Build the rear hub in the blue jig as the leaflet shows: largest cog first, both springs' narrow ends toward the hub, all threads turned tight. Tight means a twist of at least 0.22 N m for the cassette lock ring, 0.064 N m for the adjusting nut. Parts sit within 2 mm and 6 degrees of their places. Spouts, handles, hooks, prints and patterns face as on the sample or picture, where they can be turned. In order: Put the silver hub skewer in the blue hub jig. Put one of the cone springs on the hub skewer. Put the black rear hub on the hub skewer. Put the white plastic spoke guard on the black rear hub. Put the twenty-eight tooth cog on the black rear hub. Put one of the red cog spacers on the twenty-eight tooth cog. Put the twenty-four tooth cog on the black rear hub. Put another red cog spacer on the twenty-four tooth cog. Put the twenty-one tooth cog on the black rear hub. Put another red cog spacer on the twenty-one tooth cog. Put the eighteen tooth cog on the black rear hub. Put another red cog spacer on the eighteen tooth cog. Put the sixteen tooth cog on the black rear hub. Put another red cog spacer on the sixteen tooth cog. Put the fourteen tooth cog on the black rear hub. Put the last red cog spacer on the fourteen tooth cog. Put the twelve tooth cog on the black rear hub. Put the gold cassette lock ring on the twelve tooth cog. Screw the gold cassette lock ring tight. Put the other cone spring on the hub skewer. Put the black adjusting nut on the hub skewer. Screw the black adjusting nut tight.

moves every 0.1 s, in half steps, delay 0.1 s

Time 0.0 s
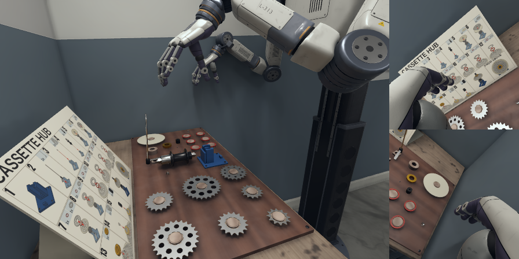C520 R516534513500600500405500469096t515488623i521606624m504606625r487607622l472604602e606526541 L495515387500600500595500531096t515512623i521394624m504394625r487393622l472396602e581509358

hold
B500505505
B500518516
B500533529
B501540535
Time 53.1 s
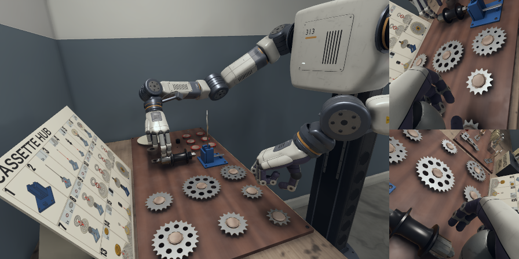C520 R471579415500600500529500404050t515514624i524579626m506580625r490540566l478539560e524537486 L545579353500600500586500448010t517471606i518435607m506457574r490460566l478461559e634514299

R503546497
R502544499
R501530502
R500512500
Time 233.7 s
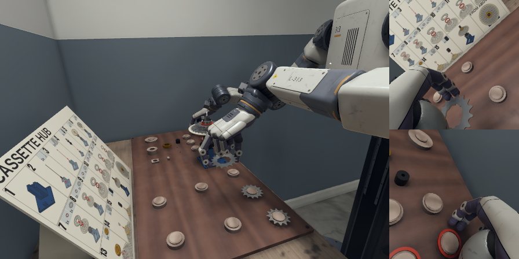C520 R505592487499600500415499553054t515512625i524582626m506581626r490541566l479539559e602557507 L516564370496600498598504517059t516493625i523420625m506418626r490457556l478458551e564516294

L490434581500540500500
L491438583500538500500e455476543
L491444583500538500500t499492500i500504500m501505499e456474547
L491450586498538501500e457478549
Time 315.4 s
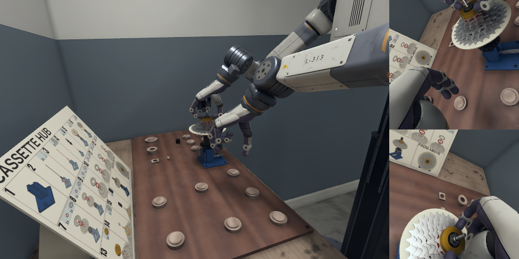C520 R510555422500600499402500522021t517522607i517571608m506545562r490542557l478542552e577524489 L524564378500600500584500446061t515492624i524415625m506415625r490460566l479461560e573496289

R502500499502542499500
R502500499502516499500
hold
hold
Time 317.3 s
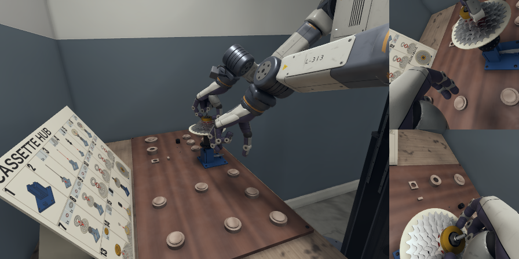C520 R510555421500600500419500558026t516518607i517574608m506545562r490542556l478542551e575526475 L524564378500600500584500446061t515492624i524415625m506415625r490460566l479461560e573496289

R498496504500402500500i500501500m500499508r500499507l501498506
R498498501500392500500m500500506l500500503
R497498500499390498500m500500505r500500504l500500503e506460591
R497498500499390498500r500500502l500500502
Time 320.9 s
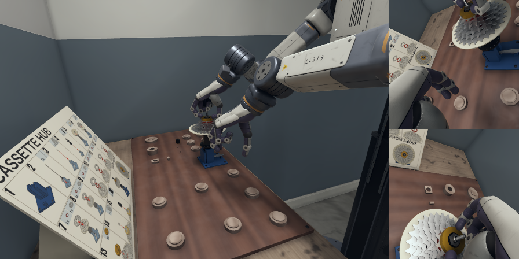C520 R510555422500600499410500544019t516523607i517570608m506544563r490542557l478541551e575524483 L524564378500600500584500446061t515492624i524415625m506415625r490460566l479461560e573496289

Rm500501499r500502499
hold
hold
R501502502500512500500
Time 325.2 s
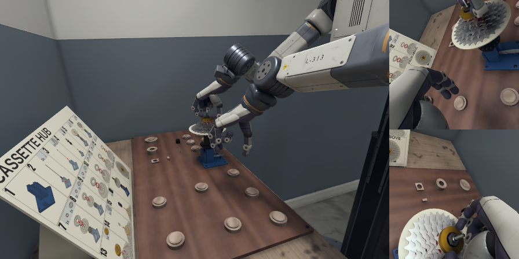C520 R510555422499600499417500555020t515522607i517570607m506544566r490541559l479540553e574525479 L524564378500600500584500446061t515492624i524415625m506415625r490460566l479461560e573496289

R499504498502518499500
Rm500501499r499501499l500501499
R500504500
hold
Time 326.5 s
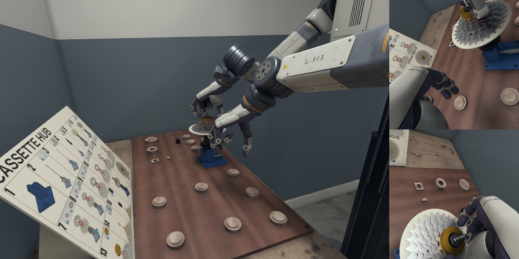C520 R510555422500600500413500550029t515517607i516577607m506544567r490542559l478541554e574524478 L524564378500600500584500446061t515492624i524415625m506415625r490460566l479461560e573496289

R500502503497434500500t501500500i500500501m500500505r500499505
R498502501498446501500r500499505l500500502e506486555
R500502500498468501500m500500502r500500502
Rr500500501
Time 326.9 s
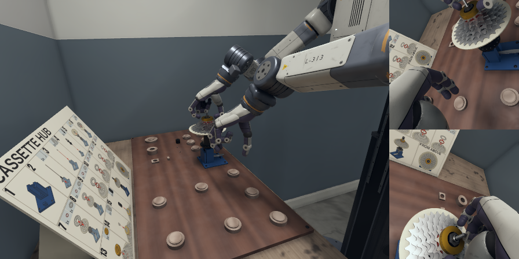C520 R510555422500600500400500509029t516517607i516578608m506544573r490540565l478540557e576522491 L524564378500600500584500446061t515492624i524415625m506415625r490460566l479461560e573496289

Rl501500502
hold
hold
Rt501505500i501495500l500499501
hold
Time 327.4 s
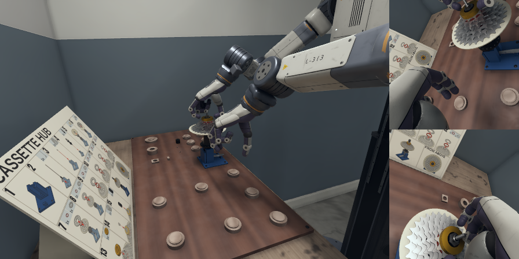C520 R510555422500600499400500507029t516517607i516577608m506544574r490540566l479540559e576521492 L524564378500600500584500446061t515492624i524415625m506415625r490460566l479461560e573496289

Ri501495500
R499500498502504499500t500503500i500495500
R502502499500522500500i500495500
R502502499500544500500i500497500
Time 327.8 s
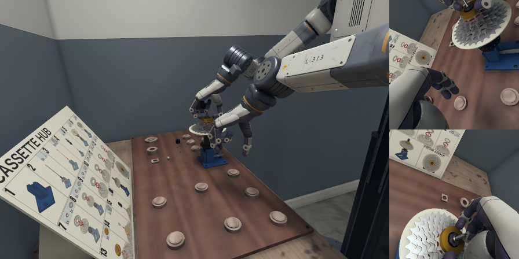C520 R510555422500600500400500509021t516522607i517571608m506544574r490540566l478539560e576521492 L524564378500600500584500446061t515492624i524415625m506415625r490460566l479461560e573496289

R502502499500556500500t500499499i500498499
R502502499502554499500t502502499i501496498m500500498r500501498l501501498
R503504500502536499500m500500497r500500497
R501504502i500497499m500500497l501500497
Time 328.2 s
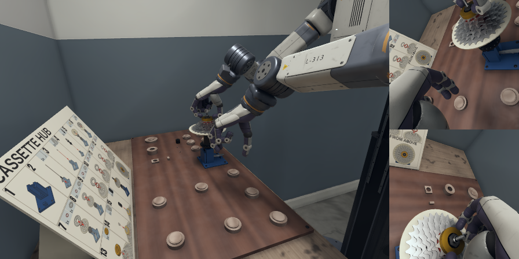C520 R510555422500600499410500543021t515521606i517570607m506544573r490540565l479539559e575524483 L524564378500600500584500446061t515492624i524415625m506415625r490460566l479461560e573496289

R500504500500504500500i500496499m500500497r500500497l500500498
Rm500500497r500500497l500500498
Rt502503499i501495499m500500497r500500497l500500498
R500504500500506500500t502504499m500500497r500500497l501501498e496496498
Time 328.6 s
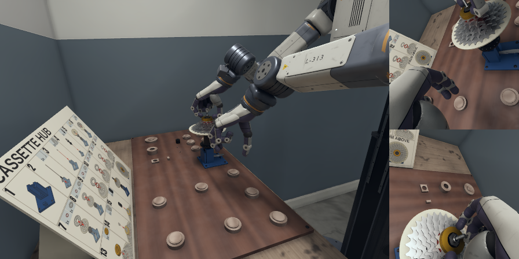C520 R510555422500600499411500546021t516522607i517571607m507544569r490540561l479540556e575525480 L524564378500600500584500446061t515492624i524415625m506415625r490460566l479461560e573496289

R500504500500516500500
R500504500502526499500i501494499m500500497r500501498l500501498
R500504500502530499500
R500504497500524500500
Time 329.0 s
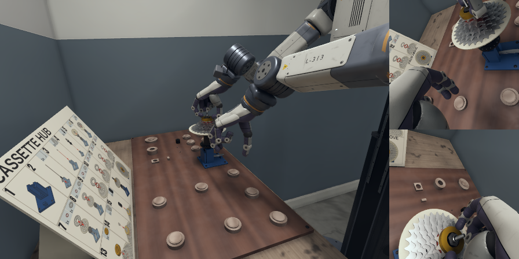C520 R510555422500600500418500557020t516522607i518570607m507544565r490541559l479541553e574524478 L524564378500600500584500446061t515492624i524415625m506415625r490460566l479461560e573496289

R500504497500512500500i500495499m500501498r500501498l500501498
R500504500
hold
Rr499501499
Rt501503499i500497499
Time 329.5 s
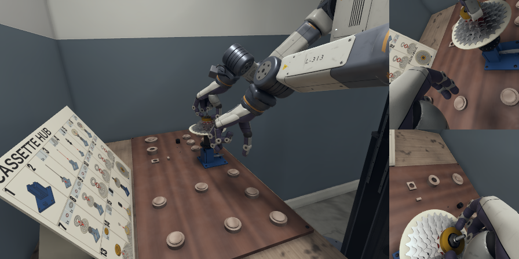C520 R510555422499600500423500563020t516522607i517570607m507545563r490542556l478542551e574525475 L524564378500600500584500446061t515492624i524415625m506415625r490460566l479461560e573496289

Rt500501500i500499500r500501500
Rt500499500i500501500r501499500
Rt500496500i500503500
R500504500500498500500t498494500i499505500
R500500500500482500500t500495500i499507500m500499505r500498503l500498504
R498496501500462500500m500498507r499499506l500499503
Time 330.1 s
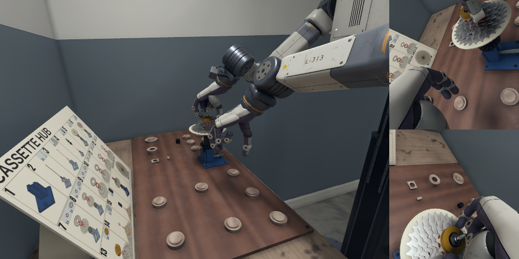C520 R510555421499600500422500562026t515518607i517574607m507545563r491541556l478542551e574525475 L524564378500600500584500446061t515492624i524415625m506415625r490460566l479461560e573496289

R500496503500442500500m500498508l501498506
R500498503500430500500m500500506r500500503e505482574
R500500503500434500500r500500502l501499504
R498502501500446500500m500501502r500500502
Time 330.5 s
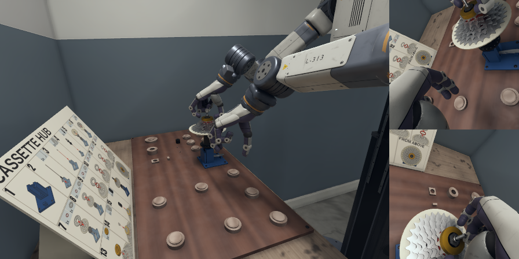C520 R510555422500600500404500526029t516516607i516578607m507543572r490540562l479539557e575523485 L524563378500600500584500446061t515492624i524415625m506415625r490460566l479461560e573496289

R499502498499468498500r500500502l500500502
Rm500500501r500500502
Rr500500502
hold
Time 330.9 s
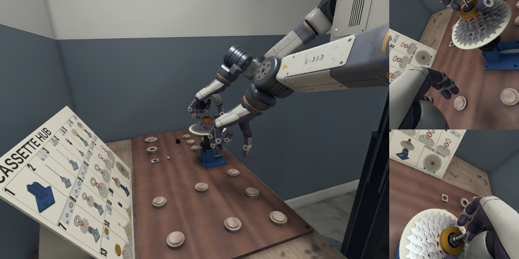C520 R510555422500600500400500507029t516516607i516578607m507543574r490540565l479539560e575521492 L524564378500600500584500446061t515492624i524415625m506415625r490460566l479461560e573496289

hold
Rt501505500i500496501
hold
Ri500495501
R500500500500504500500t500503500i500495500
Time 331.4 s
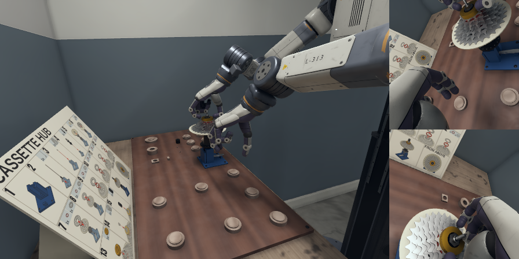C520 R510555422500600500400500508024t517520607i516574608m507543574r490540566l479539560e575521492 L524564378500600500584500446061t515492624i524415625m506415625r490460566l479461560e573496289

R500502500500522500500i501495500
R502502499500542500500i501495500
R502502499500556500500t500498499i500499499
R502502499501554502500t501501499i500497498m500500499r500501499l500500499
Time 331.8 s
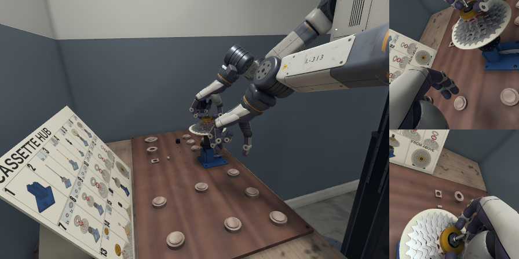C520 R510555422500600499404500526021t515521607i517571608m507543574r490540566l479539560e575523488 L524564378500600500584500446061t515492624i524415625m506415625r490460566l479461560e573496289

R503502500501536502500t502503499i500496498m500500497r500500497l500500497
Rl501500497
R501502502t501503499m500500497r500500497
Rm500500497r500501497l501501498
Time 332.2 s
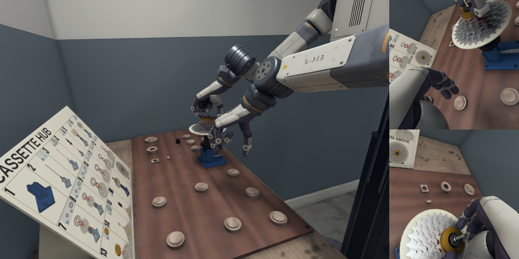C520 R510555422499600499411500546021t516521606i517571607m507543571r490540563l479539557e575525481 L524564378500600500584500446061t515492624i524415625m506415625r490460566l479461560e573496289

R500502500502500499500t501504499i501495499m500500497
Ri501494499m500500497r500500497l500500498
Rt501505499i501493499m500500497r500500497l500500498
hold
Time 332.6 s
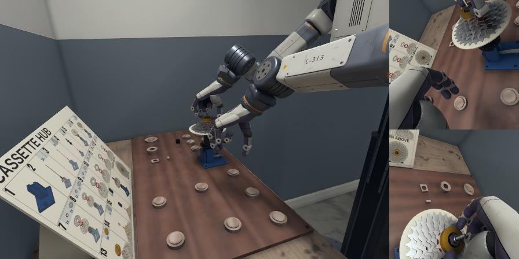C520 R510555422500600500411500546021t516522607i517571607m507544568r490541560l479540555e575524481 L524564378500600500584500446061t515492624i524415625m506415625r490460566l479461560e573496289

R500504500499506498500t501505498m500500497r500501498l500501498
R500504500499518498500
R500504500500526500500
R500504500500530500500m500501498r499501498l500501499e494500474
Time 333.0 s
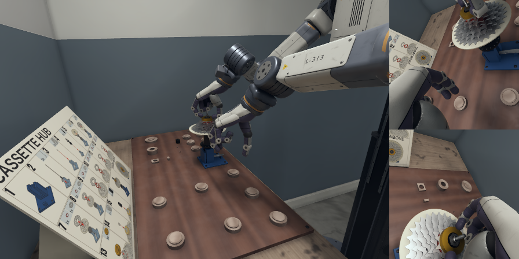C520 R510555422500600499415500553020t516522607i517570607m507544564r490541558l479541553e574525479 L524564378500600500584500446061t515492624i524415625m506415625r490460566l479461560e573496289

R500504500500524500500
hold
hold
R500504500
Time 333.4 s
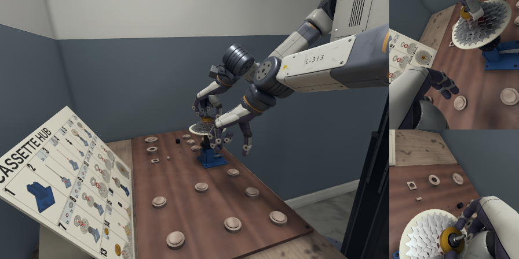C520 R510555422499600500423500563020t515522607i517570607m507545563r490542556l478542552e574525475 L524564378500600500584500446061t515492624i524415625m506415625r490460566l479461560e573496289

hold
Rt502504499i500496499r500501500l500500499
Rt501501500i500498500l500500499
Rt500499500i500501500r500499500l500500501
Rt500496500i500503500r500499500l500500501
R500504500500498500500t498494500i500505500
R500500500500482500500t500495500i499508500m500499505r500499502l501498502
R498496501500462500500i499505500m500498507r500499506l501499503
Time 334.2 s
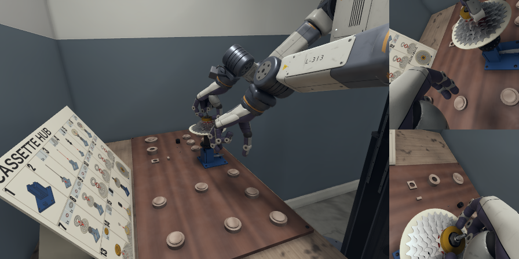C520 R510555422500600500422500563025t515519607i517573607m507545563r490542556l478542552e574525475 L524564378500600500584500446061t515492624i524415625m506415625r490460566l479461560e573496289

R498494501500442500500m500498507l501497504
R498496501500430500500t501500500m500500506l501499505
R500500503500434500500m500501505r500500502e507482567
R498504501500448500500r500500502l500501503
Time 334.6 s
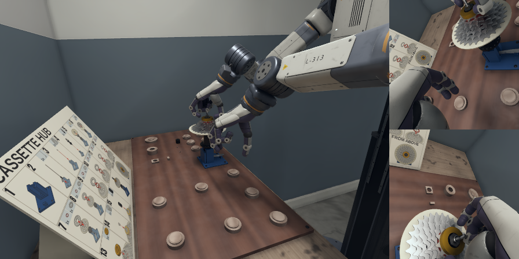C520 R510555422500600500405500532029t516516607i516578607m507542571r490540562l479539556e575523485 L524564378500600500584500446061t515492624i524415625m506415625r490460566l479461560e573496289

R500502500500470500500r500500502l500500502
R500500497499488498500r500500502
R500500500r500500502
hold
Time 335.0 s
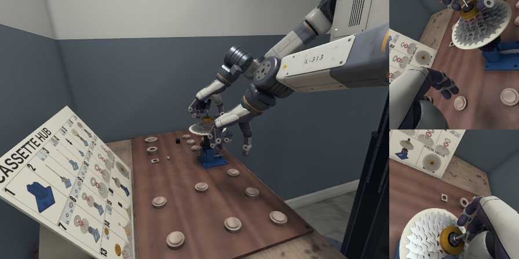C520 R510555422500600500400500507029t516516607i516578607m507544574r490540565l478539559e575521492 L524564378500600500584500446061t515492624i524415625m506415625r490460566l479461560e573496289

hold
R500500500
Rt500505500i500496501
hold
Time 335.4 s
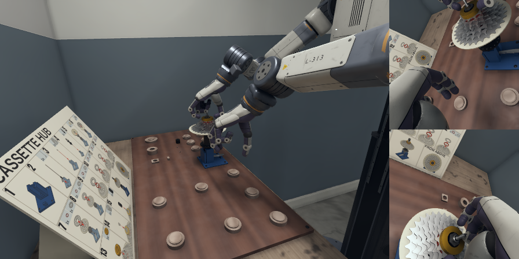C520 R510555422500600500400500508029t516516607i516578607m507544574r490540566l478539560e576521492 L524564378500600500584500446061t515492624i524415625m506415625r490460566l479461560e573496289

Ri500495501
Rt501503500i501495500
R500500500500504500500i501495500
R500502500500522500500i501495500
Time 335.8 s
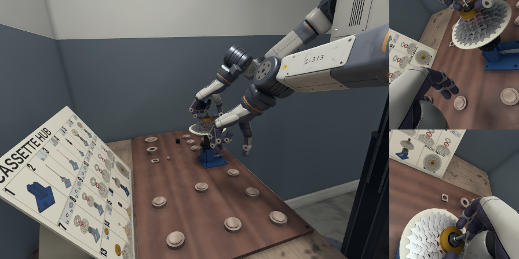C520 R510555422500600500400500508021t516521607i517572608m507544574r490540566l478539560e576521492 L524564378500600500584500446061t515492624i524415625m506415625r490460566l479461560e573496289

R502502499500542500500t500498499i500499499
R502502499500556500500t500501499i500497498m500500498r500500499l500500499
R502502499500556500500t501503499i500496498m500500497r500500497l501500497
R502502499501536502500t501503500i500497499m500500497
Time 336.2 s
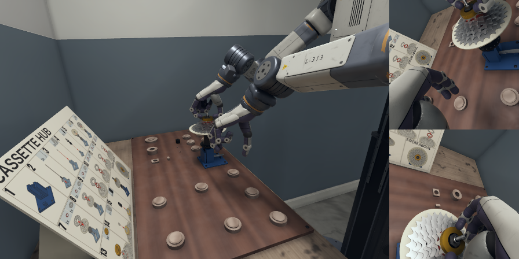C520 R510555422500600499405500531022t516521606i517571608m507544574r490540566l478539560e575523485 L524564378500600500584500446061t515492624i524415625m506415625r490460566l479461560e573496289

Rm500500497r500500497
Rm500500497r500500497l500501498
Rm500500497
hold
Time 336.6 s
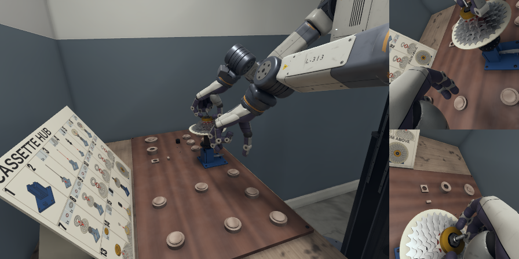C520 R510555422499600500411500546021t515522606i517571607m507544570r490540562l479539556e575524481 L524564378500600500584500446061t515492624i524415625m506415625r490460566l479461560e573496289

R500504500500508500500t502502499i500496499m500500498r500501498l500501498
R500504500500518500500
R500504500499526498500t502503499i500495499m500501498r500501498l500501498e494500477
R500504500500530497500
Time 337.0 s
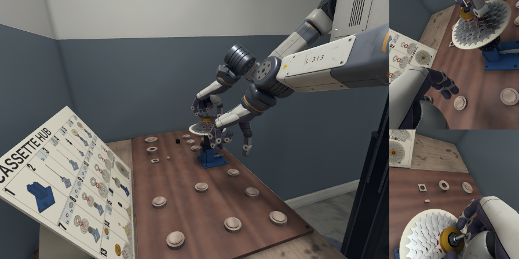C520 R510555422499600500414499551020t515522606i517571607m507544567r490541560l478541554e575525479 L524564378500600500584500446061t515492624i524415625m506415625r490460566l479461560e573496289

R500504500502524499500m500501498r500501498l500501498
hold
Rt502504498i501495499m500500498r500501498
Rm500500498
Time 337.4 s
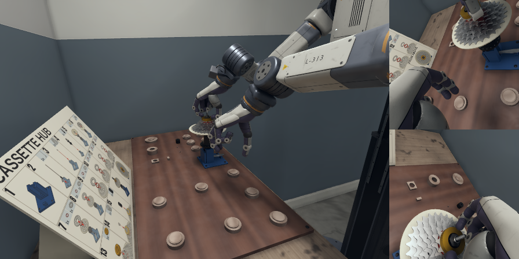C520 R510555422500600500423500564020t516522606i517570607m507545565r490542557l478542552e574525475 L524564378500600500584500446061t515492624i524415625m506415625r490460566l479461560e573496289

Rl500500499
Rt501503499i500496499
Rt500501500i500499500m500500501
Rt500499500i500501500l500500501
Rt499496500i499503500
R500504500499498498500t498494500i499505500
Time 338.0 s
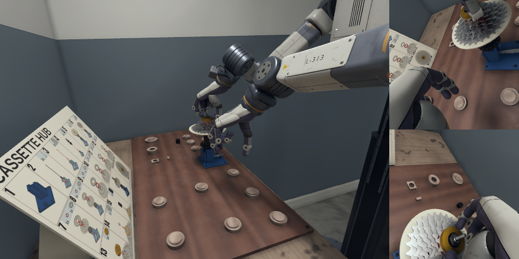C520 R510555422500600500423500564020t516523606i518570607m507545564r490542556l478542551e574525475 L524564378500600500584500446061t515492624i524415625m506415625r490460566l479461560e573496289

R500500500500482500500t500495500i499507500m500499505r500499504l501499503
R498496501500462500500i499505501m500499507l500499503
R497494503500440500500m500499507r500497504l501498505
R498496501500430500500m500500505r500499505l500500503e506484573
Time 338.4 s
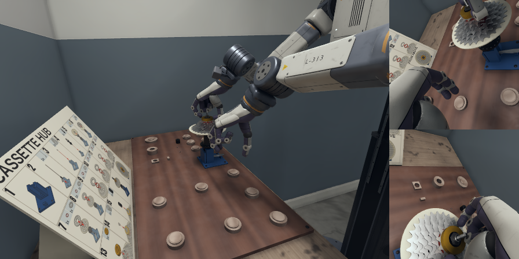C520 R510555422500600500416500554029t516517607i516577607m507544568r490542559l478541554e574525478 L524564378500600500584500446061t515492624i524415625m506415625r490460566l479461560e573496289

R500500503498434501500m500500503r500499505l500500502
R500504500498448501500i500499500r500501503l500500502
R500502500500468500500m500500501r500500502
Rl501499502
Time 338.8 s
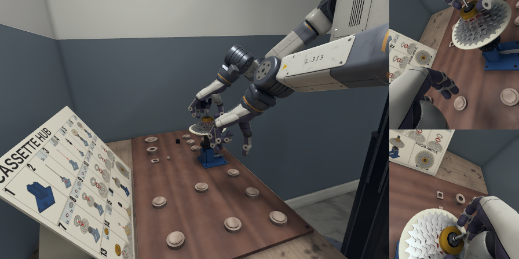C520 R510555422500600500401500513029t516517607i516578608m507544573r490540565l478540557e576522491 L524564378500600500584500446061t515492624i524415625m506415625r490460566l479461560e573496289

hold
hold
hold
Rt501505500i501495500
hold
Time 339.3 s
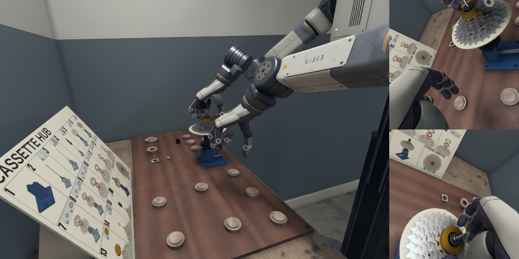C520 R510555422500600500400500507029t516517607i516577608m507544574r490540566l479539559e576521492 L524564378500600500584500446061t515492624i524415625m506415625r490460566l479461560e573496289

Ri500495500
R499500498500504500500t500503500i500495500
R500502500500522500500i501495500
R502502499500544500500i500500499
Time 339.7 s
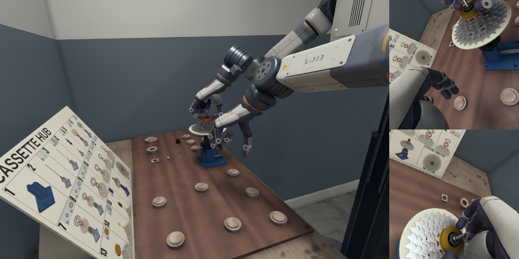C520 R510555422500600500400500508021t517522607i517571608m507544574r490540566l479539559e576521492 L524564378500600500584500446061t515492624i524415625m506415625r490460566l479461560e573496289

R502502499500556500500t500499499i500498499
R502502499500554500500t501502499i500496499m500500498r500501498l500500498e493510448
R502504499500536500500m500500497r500500497
Ri501495499m500500497l501500497
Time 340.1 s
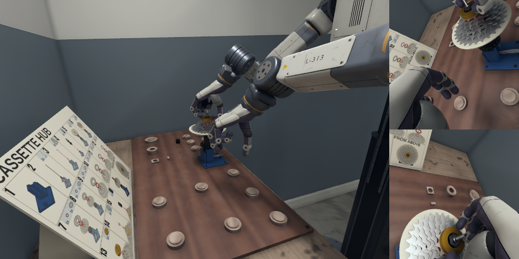C520 R510555422500600500408500540021t516521606i517571607m507544573r490540565l479539559e575524483 L524564378500600500584500446061t515492624i524415625m506415625r490460566l479461560e573496289

Rt502503499m500500497r500500497
R501504502m500500497l500501498
Rt502504499i500495499m500500497r500500497l500501498
R500504500500506500500
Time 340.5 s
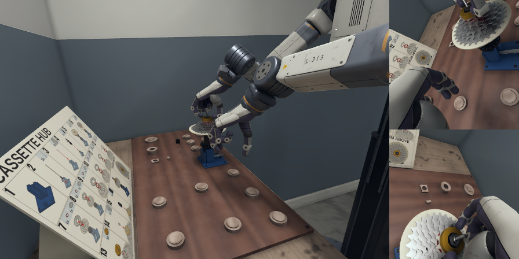C520 R510555422499600500411500546021t516522606i517571607m507544569r491540562l479540556e574524481 L524564378500600500584500446061t515492624i524415625m506415625r490460566l479461560e573496289

R500504500500518500500t502505498i501493498m500500497r500500497l500501498
R500504500499526498500
R502504499500530497500
R500504497502524499500i500494499m500501498r499501498l500501498
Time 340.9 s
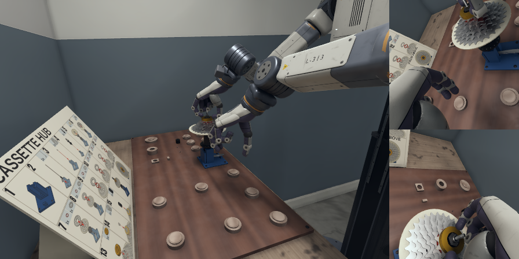C520 R510555422499600499416500555020t516522606i517570607m507544566r491540559l479541553e574525478 L524564378500600500584500446061t515492624i524415625m506415625r490460566l479461560e573496289

hold
R500504500500504500500
Rm500501498r500501499l500500499
hold
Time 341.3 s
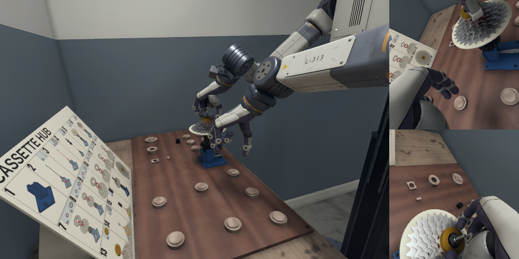C520 R510555422499600500423500564020t516522606i517570607m507545564r490541557l478542552e574525474 L524564378500600500584500446061t515492624i524415625m506415625r490460566l479461560e573496289

Rt501503499i500495499m500500499
Rt500501500i500498500m500499501
Rt500499500i500501500r500499500l500500501
Rt500496500i500503500m500500501
R500504500500496500500t498494500i499506500
R500500500500480500500t499495500i499507500m500499505r500498503l501499503
